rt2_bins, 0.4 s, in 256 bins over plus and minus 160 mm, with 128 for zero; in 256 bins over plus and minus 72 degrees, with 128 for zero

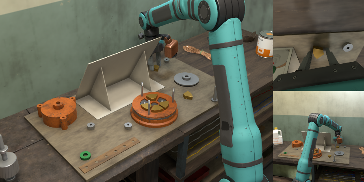R 753 -243 32, -17 -3 -98, 18 -98 0, 46. Camera -311 791 841, 64 -55 -54, -65 -76 0

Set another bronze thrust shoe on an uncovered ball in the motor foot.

0 128 128 127 128 128 127 241
